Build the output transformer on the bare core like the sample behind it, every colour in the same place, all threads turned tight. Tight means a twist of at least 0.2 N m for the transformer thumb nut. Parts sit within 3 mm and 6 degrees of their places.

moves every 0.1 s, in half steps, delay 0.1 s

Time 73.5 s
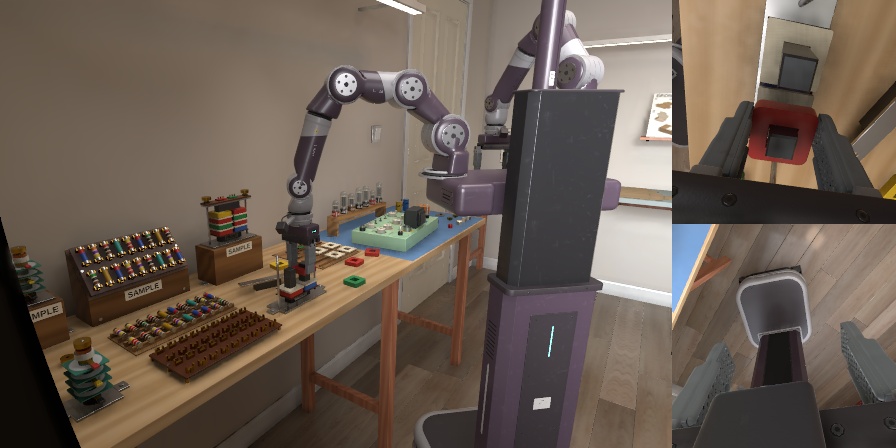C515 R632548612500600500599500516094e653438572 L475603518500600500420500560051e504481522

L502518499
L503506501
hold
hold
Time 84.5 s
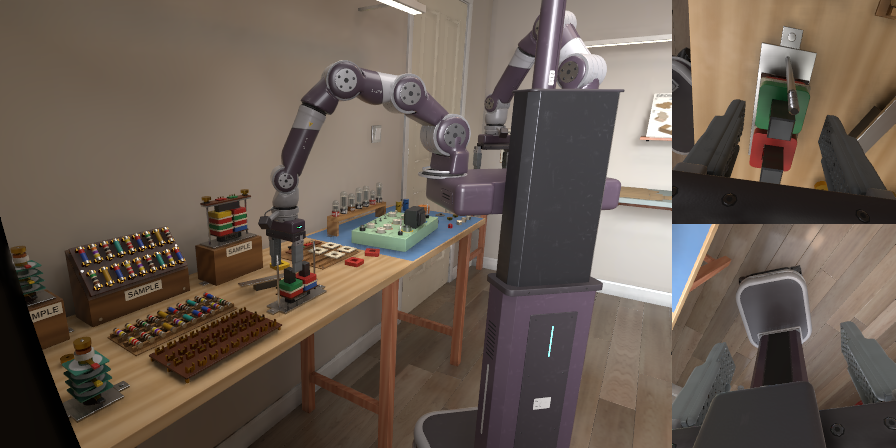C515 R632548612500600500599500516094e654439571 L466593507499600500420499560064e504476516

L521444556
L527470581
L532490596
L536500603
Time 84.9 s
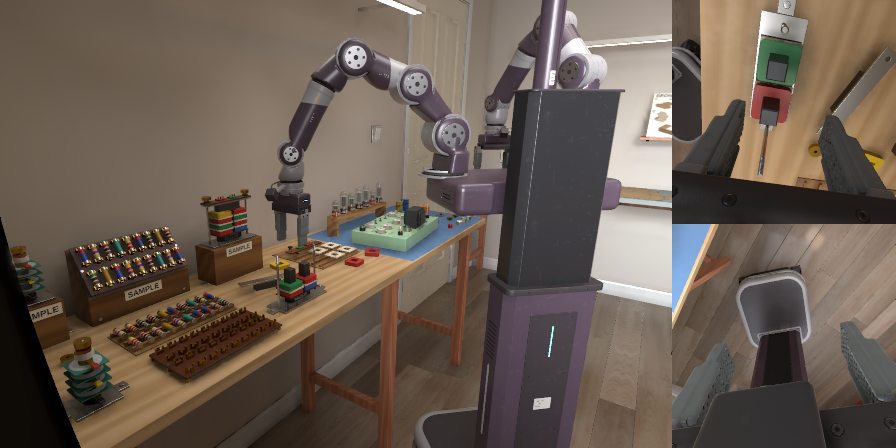C515 R632548612500600500599500516094e653439571 L470580518499600500420500560064e510465524

L536504605502500499500
L537510602
L536516600
L535524601
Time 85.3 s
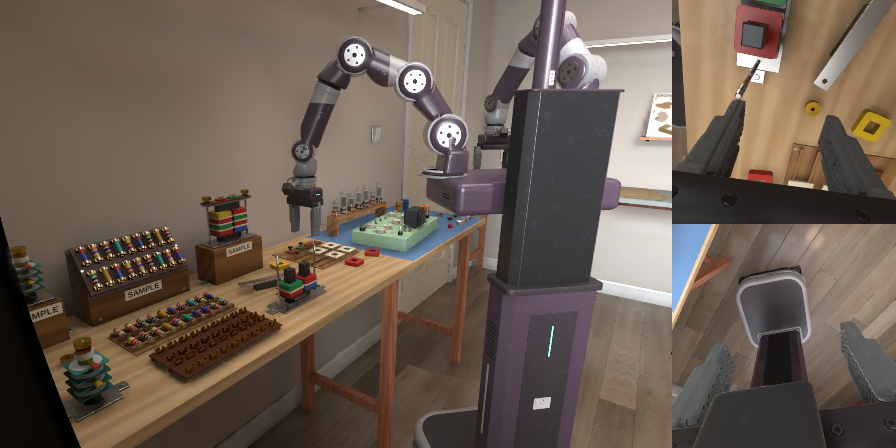C515 R632548612500600500599500516094e653439571 L476581538500600499420500560064e512462538

L534532599502500499500
L534538595
L533544593
L533546593
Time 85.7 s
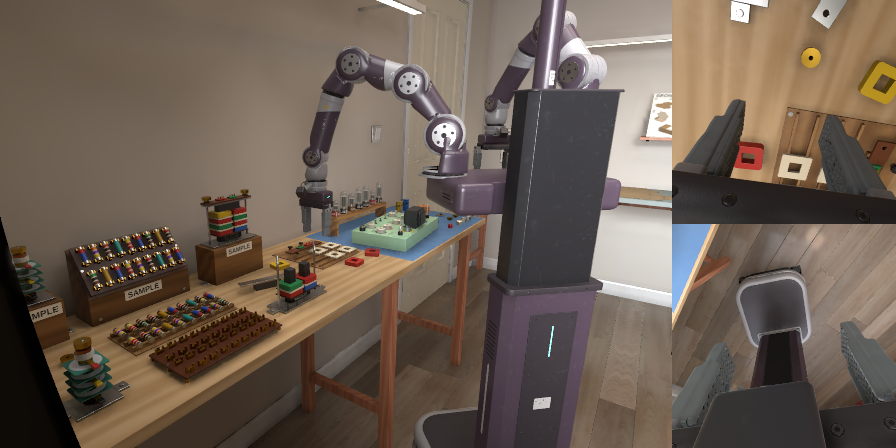C515 R632548612500600500599500516094e653439571 L484588562500600499420500560064e512467553

L533546593
L532548591
L531552590
L528556578
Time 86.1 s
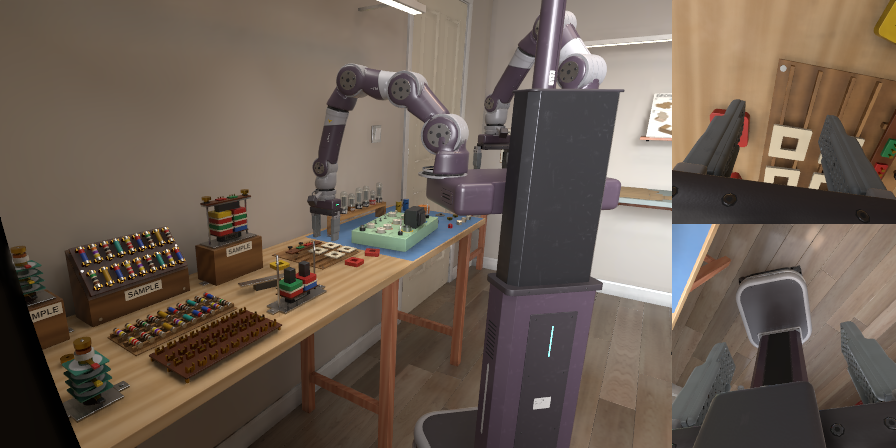C515 R632548612500600500599500516094e653439571 L491599582500600499420501560064e514476568

L520560559
L515556539
L509542522
L504524509
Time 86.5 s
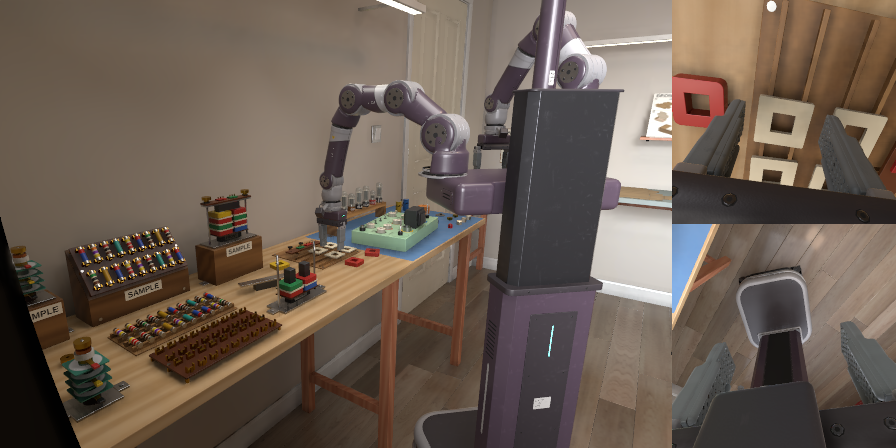C515 R632548613500600500599500516094e653439571 L495611596500600499420501560064e515488579

hold
hold
hold
L503500501
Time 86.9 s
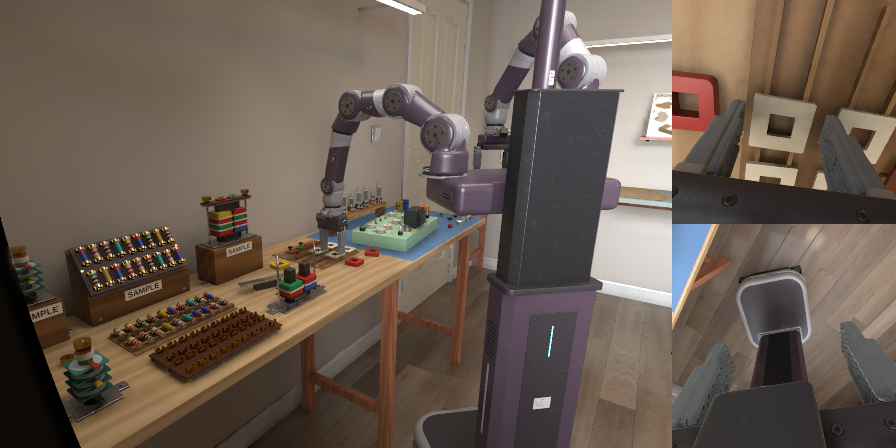C515 R632548612500600500599500516094e653439571 L496615597500600500420500560064e515492580

L503504501
L504506498
L504506498
L504506498
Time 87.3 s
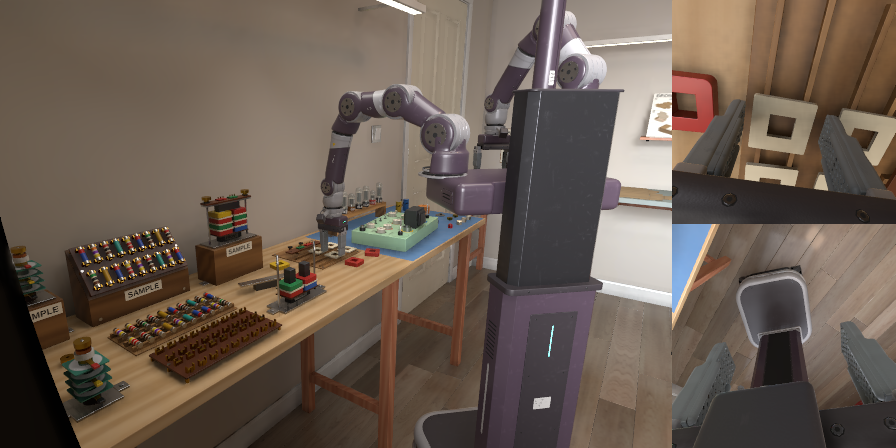C515 R632548612500600500599500516094e653439571 L496616597500600500420500560064e515493581

L504506498
L502506499
L502508499
hold
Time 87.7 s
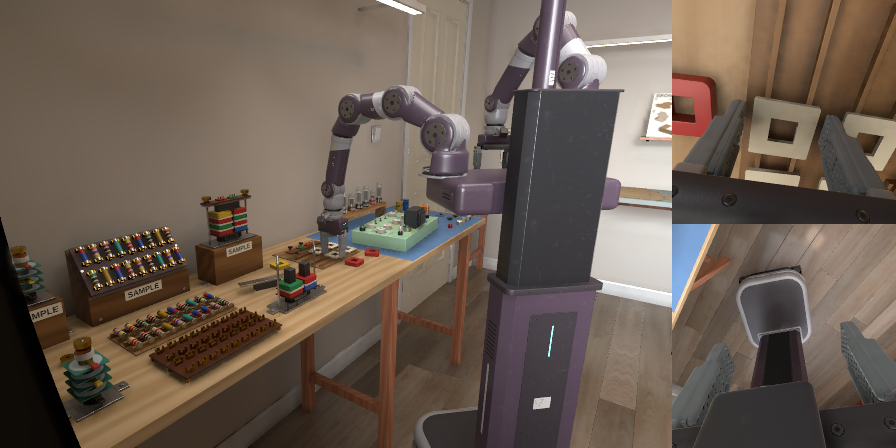C515 R632548612500600500599500516094e653439571 L496618597500600500420500560064e515494581

L502500499
L502498499500498500479
hold
hold
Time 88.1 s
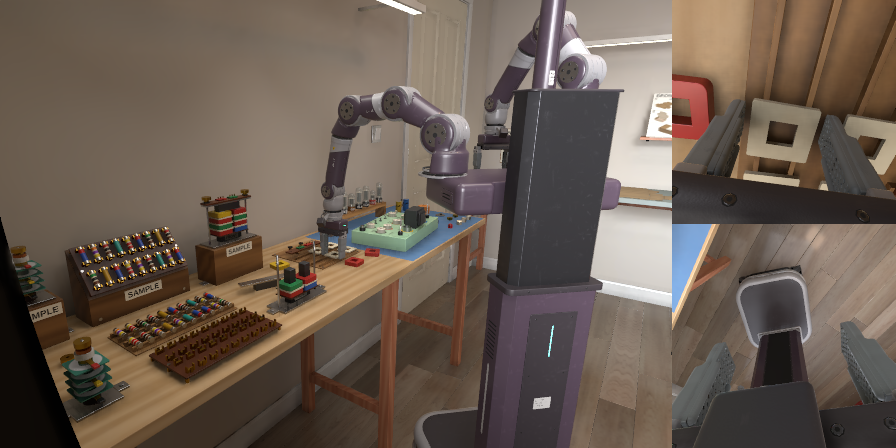C515 R632548612500600500599500516094e653439571 L496619597500600500420500560062e515495581

hold
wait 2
L504480498
L502460495
L496442479
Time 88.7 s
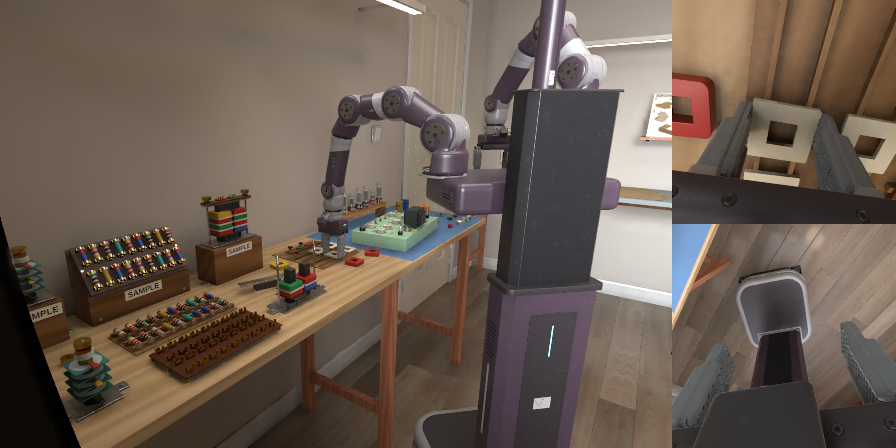C515 R632548612500600500599500516094e653439571 L496617597500600500420500559053e515494581

L493430459
L487432433500500500500
L480440414
L477442409
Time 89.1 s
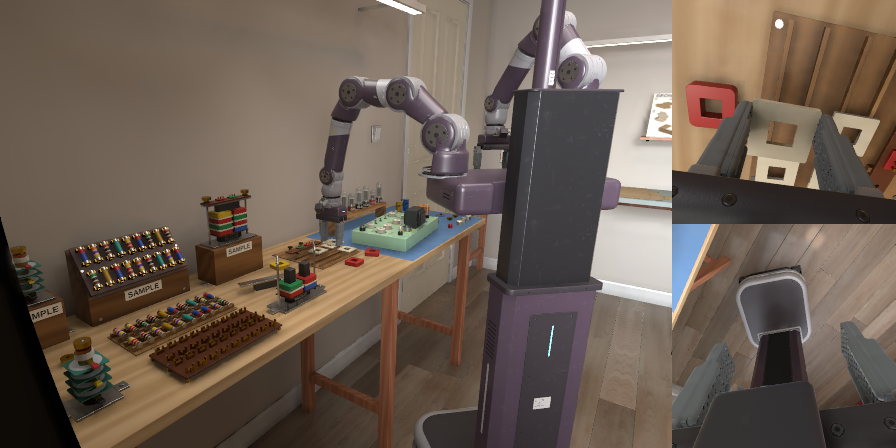C515 R632548612500600500599500516094e653439571 L494604589500600501420499559053e515481573

L478444406
L480444405498502501500
L480444405
L478444406
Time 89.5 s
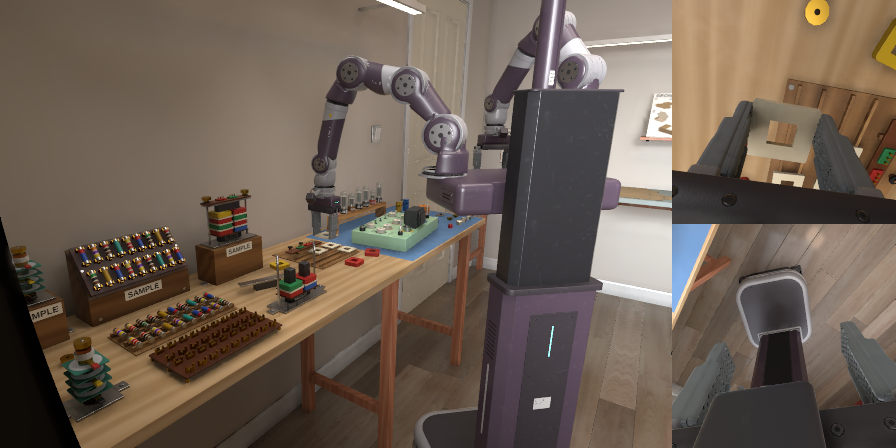C515 R632548612500600500599500516094e653439571 L489592569500600501420499560053e513469558

L478444406
L478448406
L477454409
L477466413
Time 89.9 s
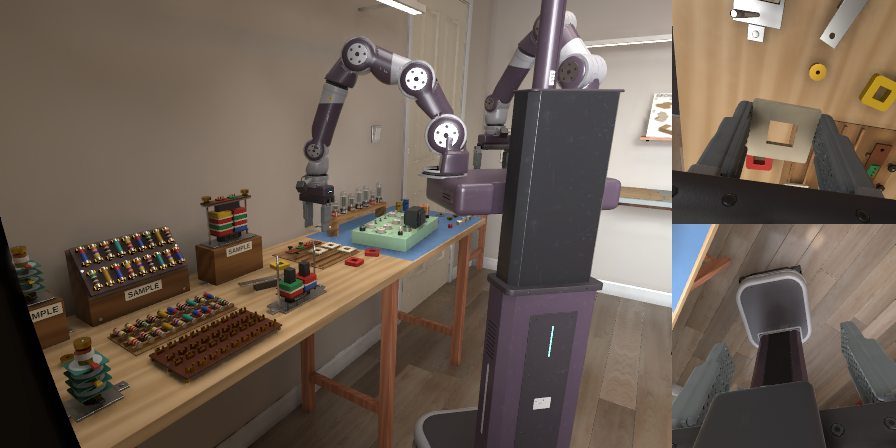C515 R632548612500600500599500516094e653439571 L483580549499600501420499560053e516460542

L479478417
L480488423
L483494430
L483502435
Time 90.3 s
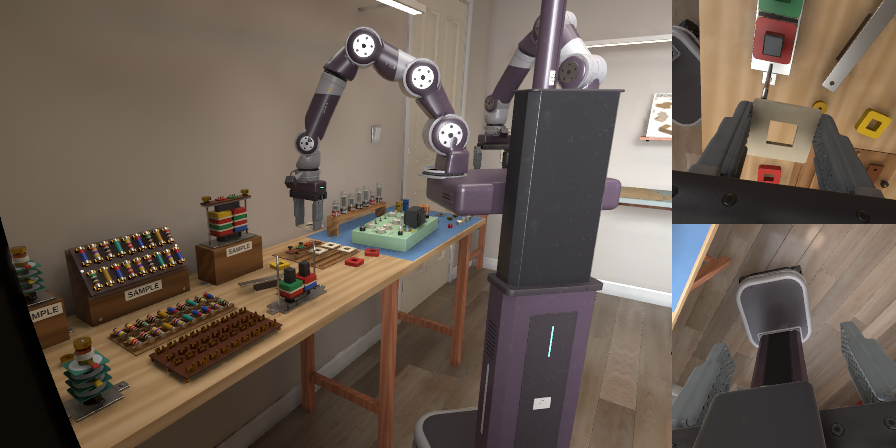C515 R632548612500600500599500516094e653439571 L478575531500600501420499560053e516458531

L485514443
L490536462
L496554482
L499562494
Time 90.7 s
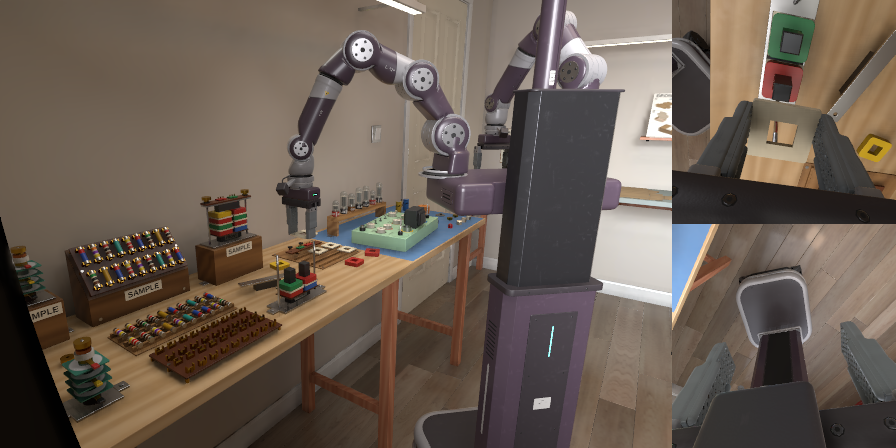C515 R632548612500600500599500516094e653439571 L475577520500600501420499560053e513462524

L500562500
L503550501
L503534501
L503516501
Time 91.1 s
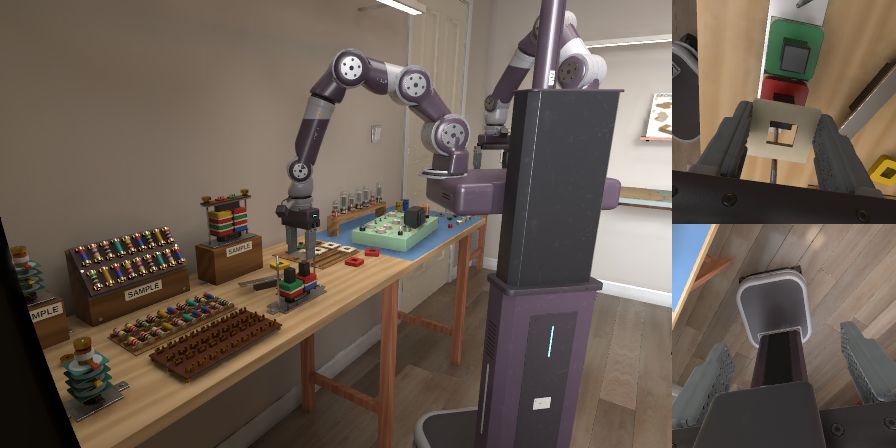C515 R632548612500600500599500516094e654439571 L475592518500600500420500560053e507472523

hold
hold
L504504500
L505512502499502498500
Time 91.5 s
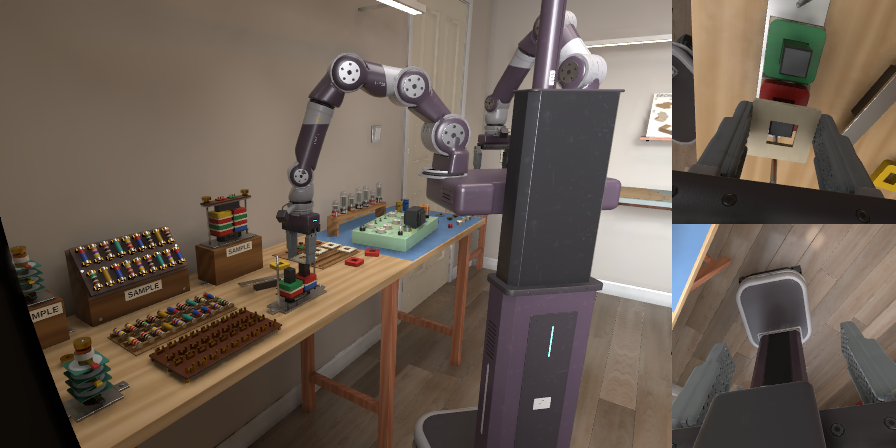C515 R632548612500600500599500516094e654439571 L475594518499600500420499560053e506473523

L504516503
L503520501
L502530499
L504542498
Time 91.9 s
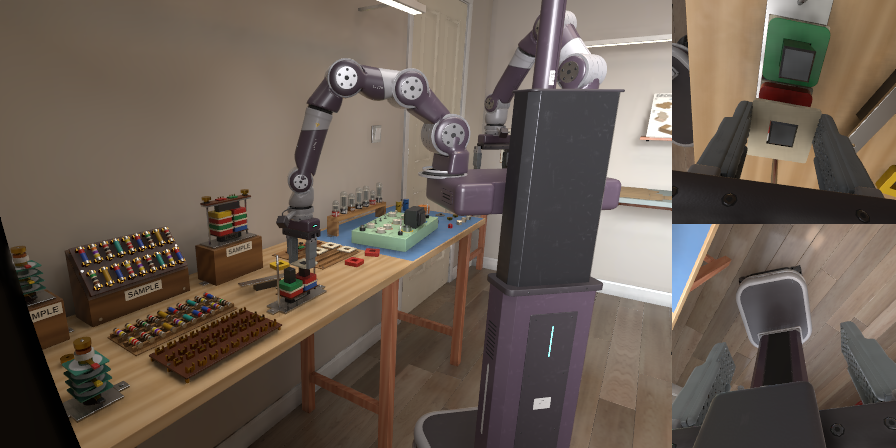C515 R632548612500600500599500516094e653439571 L475599519500600500421500561053e505476523

L502536499
L503522501
L504510500
hold
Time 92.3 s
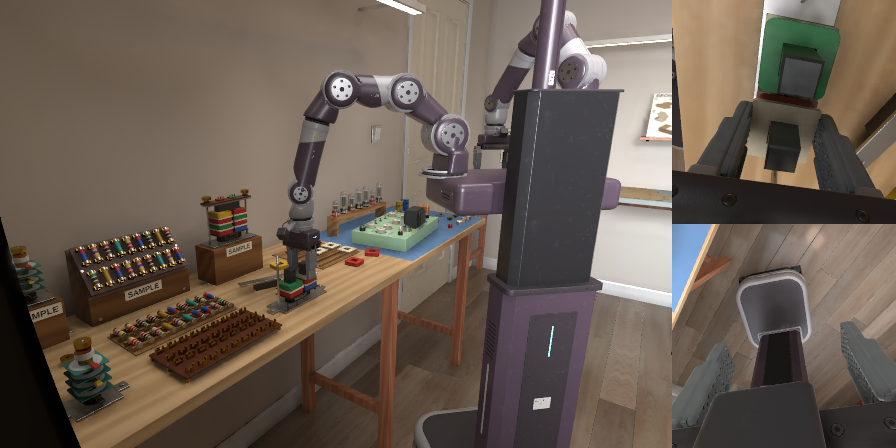C515 R632548612500600500599500516094e654439571 L475606519500600500421500561053e502483522

hold
hold
L502498499500500500512
hold
L502498499
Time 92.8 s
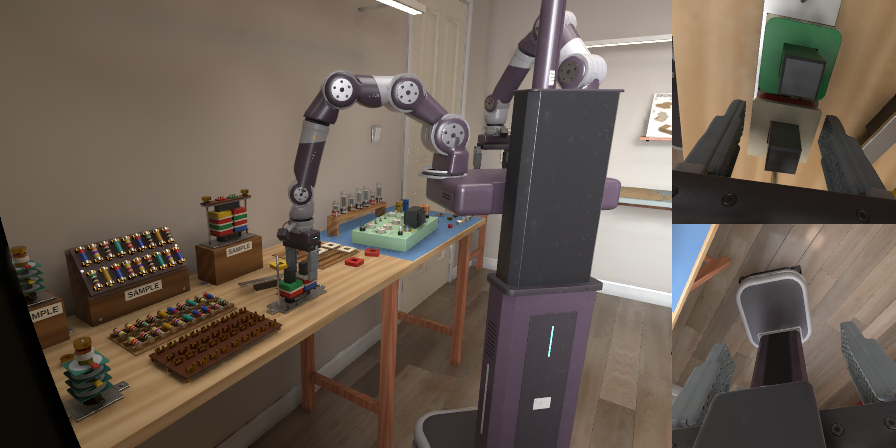C515 R632548612500600500599500516094e653439571 L475606519500600500421500561065e502483522

hold
L503490501
L503476501
L502454499
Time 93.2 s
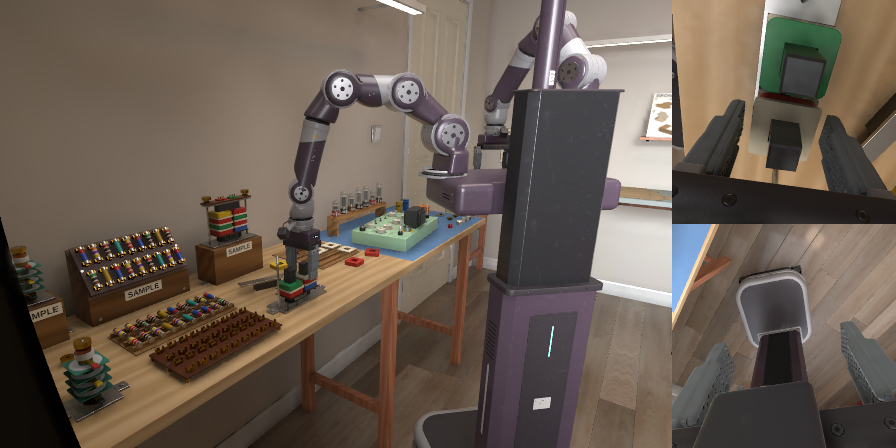C515 R632548612500600500599500516094e654439571 L475605519500600500421500561065e502483522

L502432499
L502418504
L501412511
L504422530
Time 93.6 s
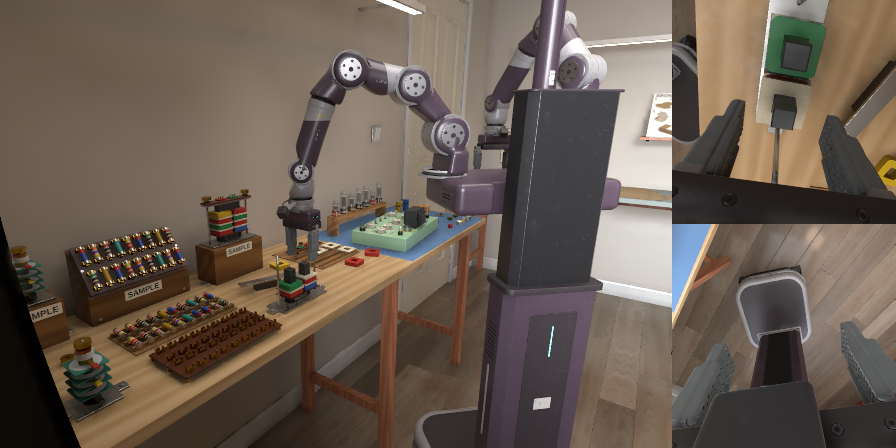C515 R632548612500600500599500516094e654439571 L475590519500600500421500561065e507472523

L506448557
L504474581
L505492596
L508504601502498499500
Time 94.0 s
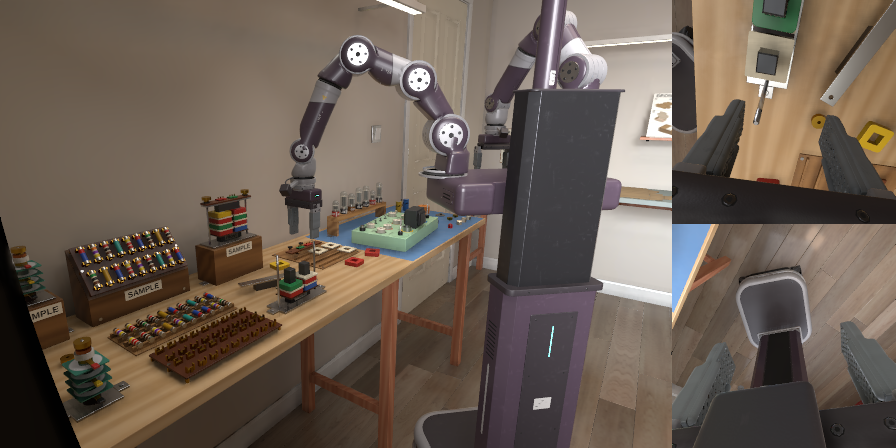C515 R632548612500600500599500516094e653439571 L476580533500600499420500561065e513462531

Re500502500 L508512601e490508565
L508518601
L507526599
L507532599
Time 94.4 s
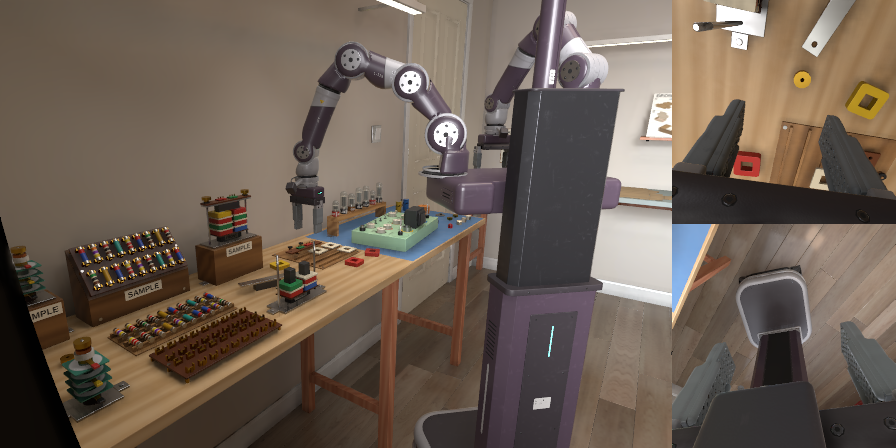C515 R632548612500600500599500516094e654439571 L477583555500600499420501560065e511464545

L508536597
L507540595
L507542595
L507542595501498502500
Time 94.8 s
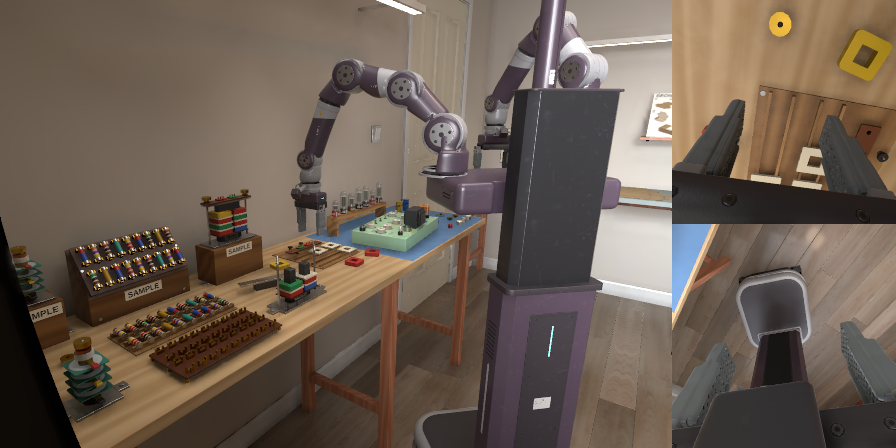C515 R632548612500600500599500516094e654439571 L479592576500600499420501560065e510472560

L507542595
L506542593
L506546589
L506552575
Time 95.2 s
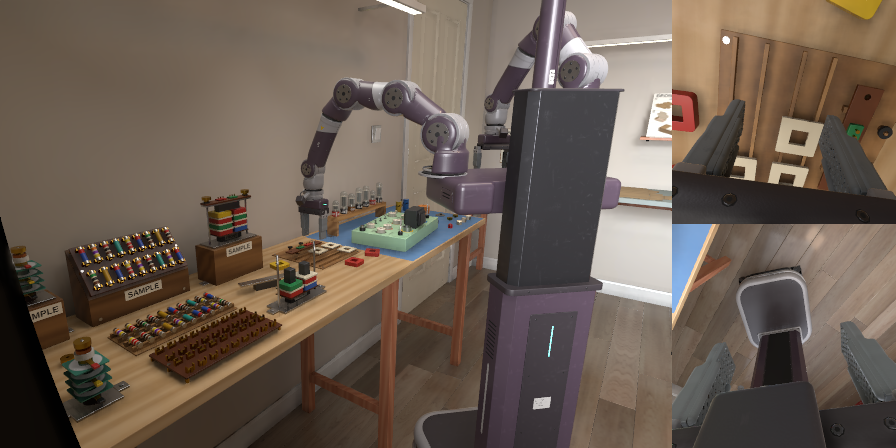C515 R632548613500600500599500516094e654439571 L480601596500600499419501559065e511483573

L506558557502500499500
L503552538
L503538519503500501500
L502522508
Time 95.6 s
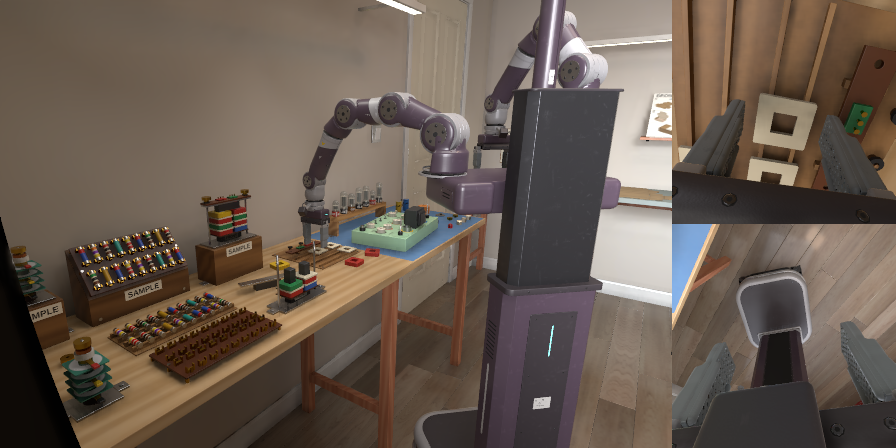C515 R632548613500600500599500516094e654439571 L481613608501600499419501559065e512497581

hold
hold
hold
L502500499
L502504499
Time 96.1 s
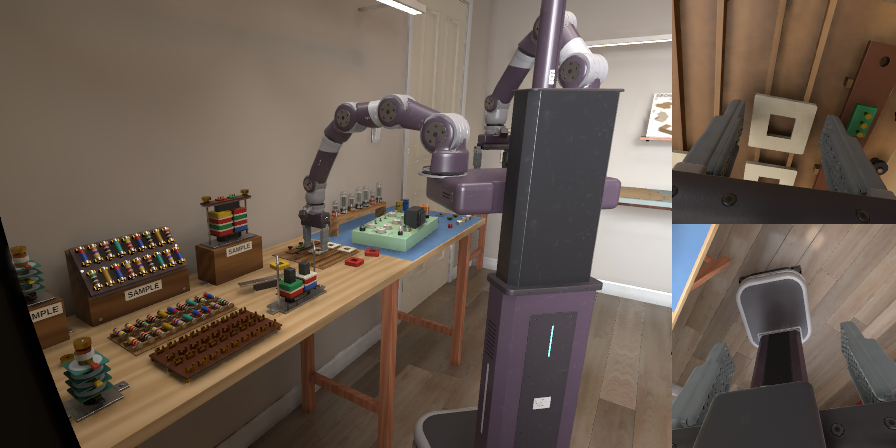C515 R632548612500600500599500516094e654439571 L481615608500600500419500559065e512500582

L504506498501502502500
L504508500
L504508500
L502508499
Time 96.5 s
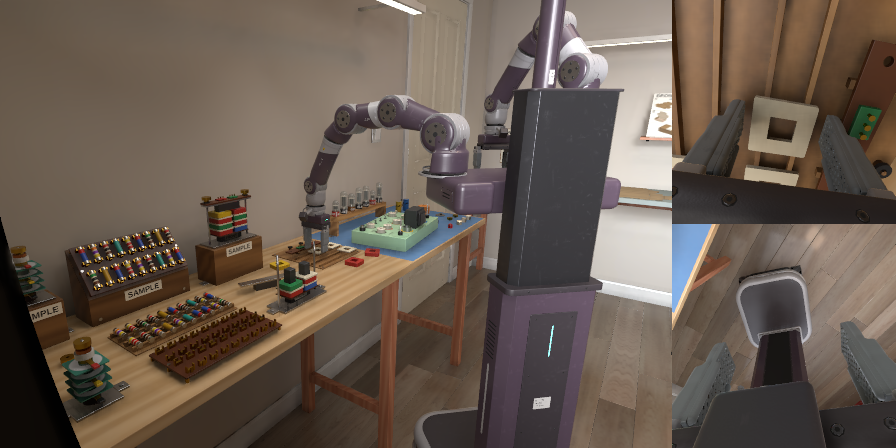C515 R632548612500600500599500516094e654439571 L481617608500600500420500560065e512502582

L502506499
L502504499
hold
hold
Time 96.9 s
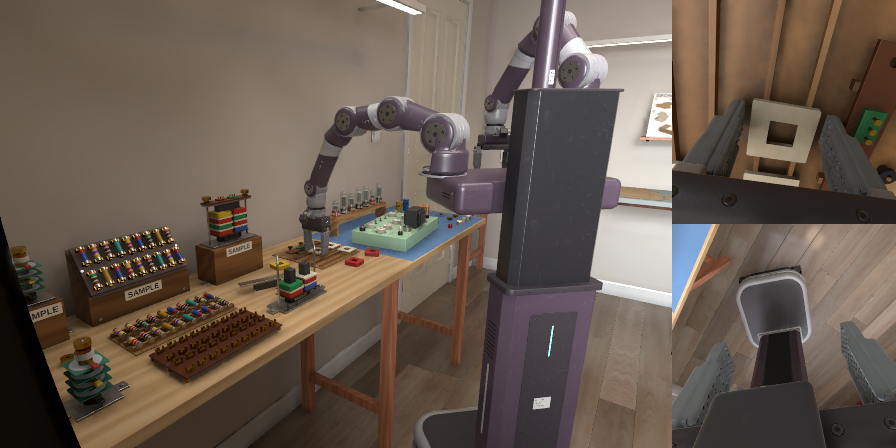C515 R632548612500600500599500516094e654439571 L481619609500600500420500560065e512503583

L502496499500500500478
hold
hold
hold
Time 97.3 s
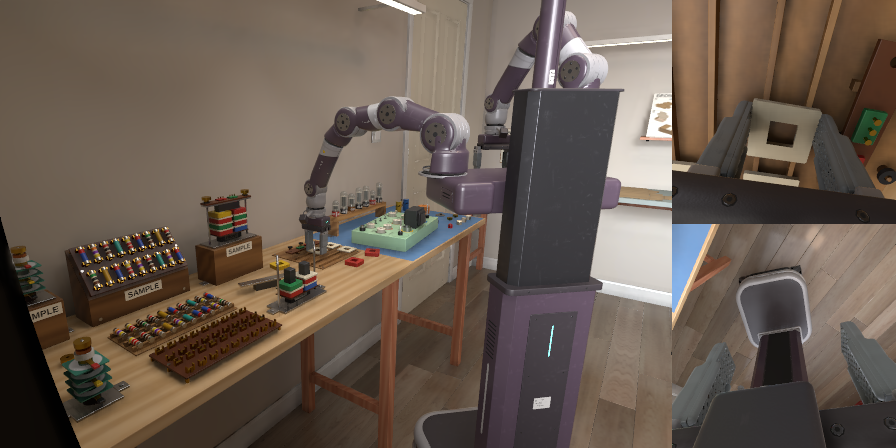C515 R632548612500600500599500516094e654439571 L481619609500600500420500560053e512503583

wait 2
L503480496
L502462495
L500446478
L497438457
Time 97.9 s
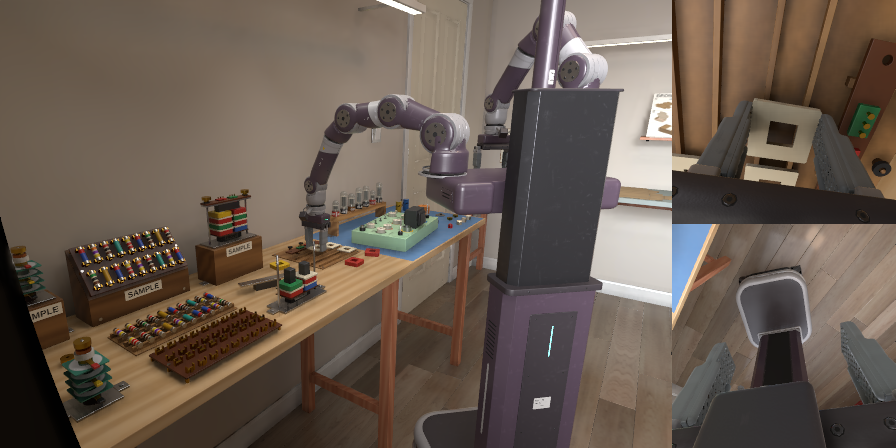C515 R632548613500600500599500516094e654439571 L481615608499600500420499560053e512500582

L492444430
L490454409
L490460398
L489462396
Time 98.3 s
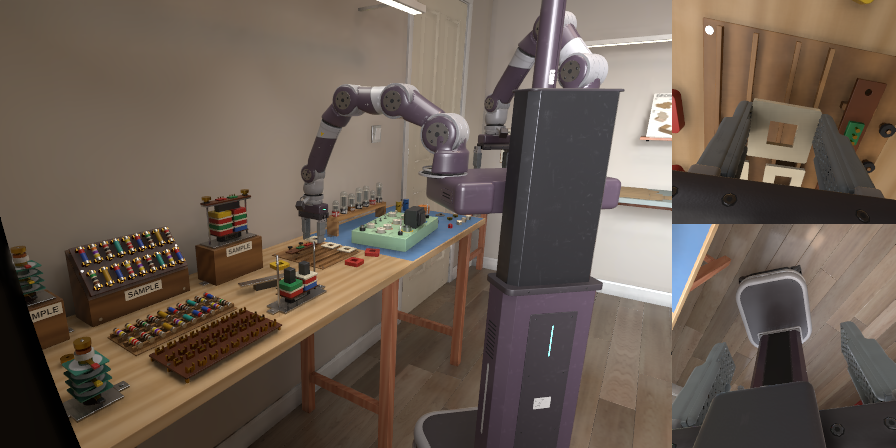C515 R632548612500600500599500516094e654439571 L479603595499600501420499560053e510486573

L490462398
L490460398
L489460396
L489462396
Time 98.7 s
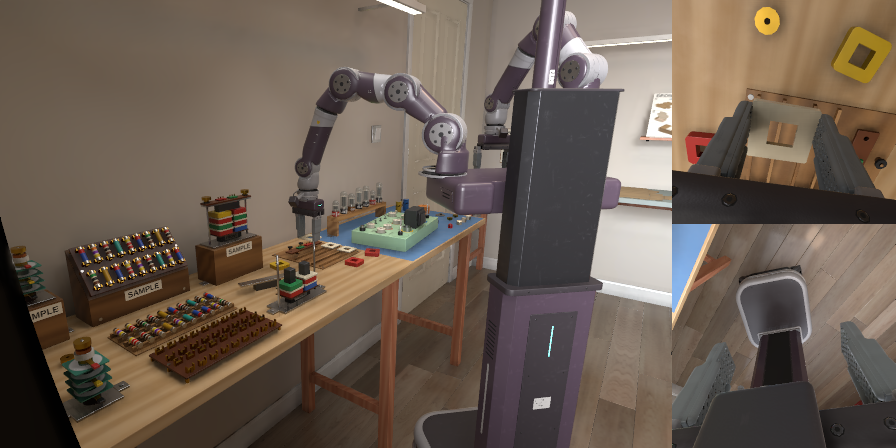C515 R632548612500600500599500516094e654439571 L476595573499600501420499560053e508476559

L489462396
L489462396
L488462399
L488464399
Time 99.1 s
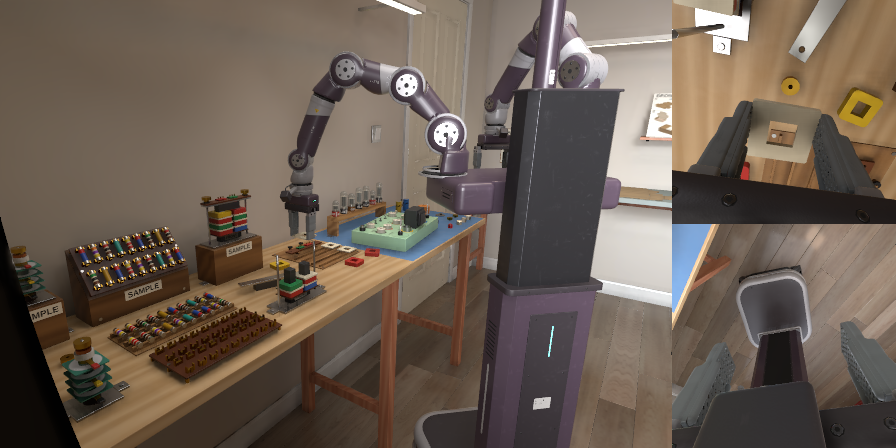C515 R632548612500600500599500516094e654439571 L472587550500600501420499560053e508469544

L488468394
L487474393
L485482394
L486494395
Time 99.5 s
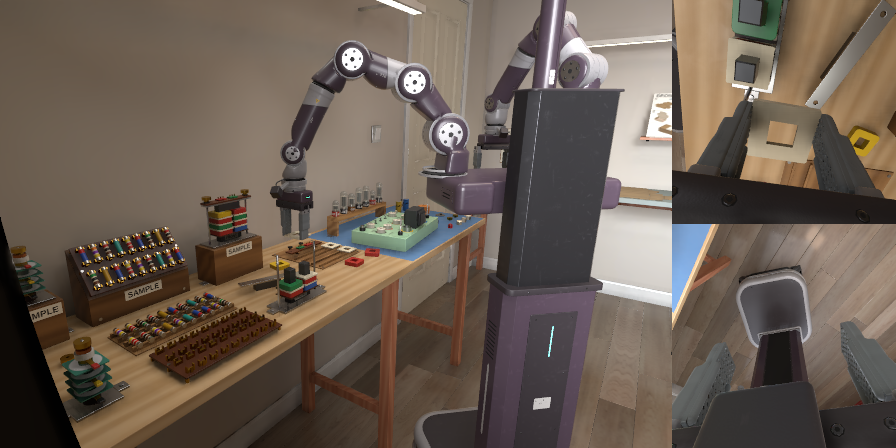C515 R632548612500600500599500516094e654439571 L470581531500600501420499560053e510465529

L489512410
L492530430
L496546460
L499556485
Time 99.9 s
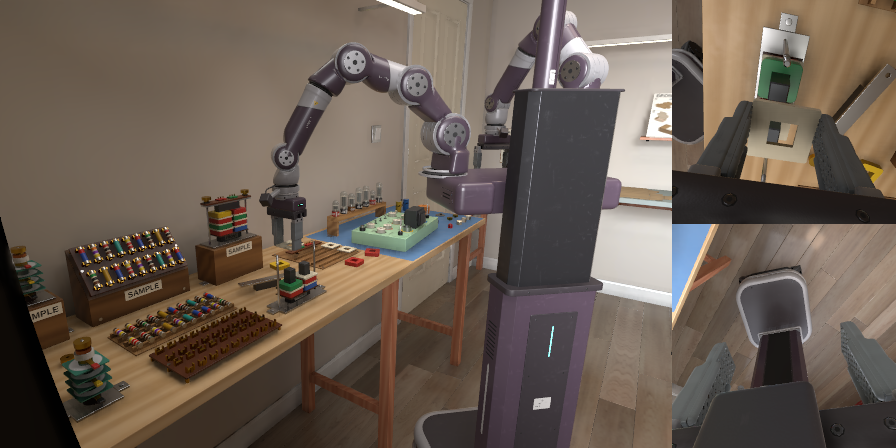C515 R632548612500600500599500516094e654439571 L467582510500600501420499560053e508469518

L499550498
L500534500
L503516501
hold
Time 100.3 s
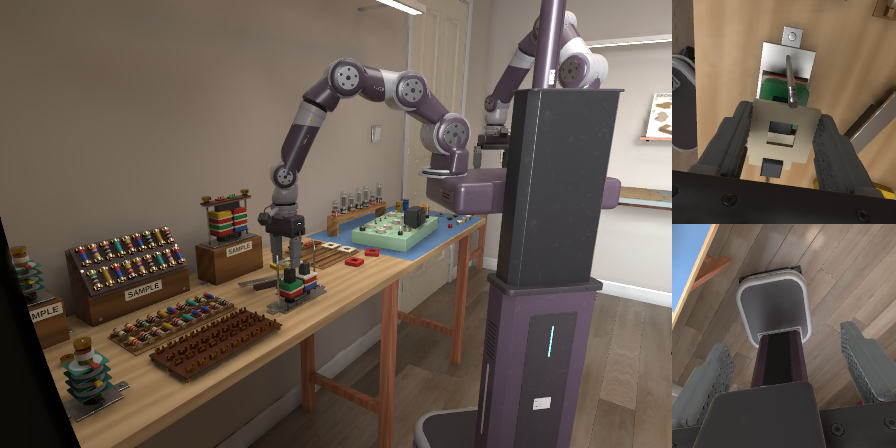C515 R632548612500600500599500516094e654439571 L466594507500600500420500560053e504477516

hold
hold
L501506502500502500500
L501512502
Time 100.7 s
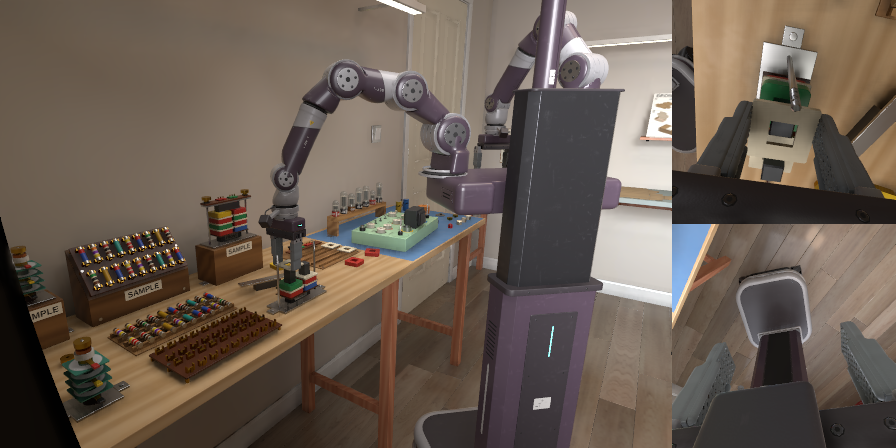C515 R632548612500600500599500516094e654439571 L466594507500600500420500560053e504478516

L501516502
L503520501
L503532501500500500500
L503550501
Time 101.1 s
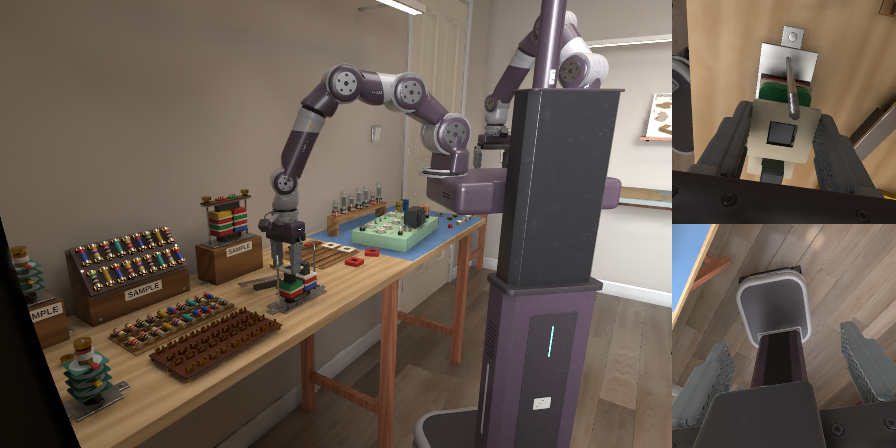C515 R633548612500600500599500516094e654439571 L466597507500600500420500560053e503480516

L500546500500500500500
L500524500
L503508501
hold
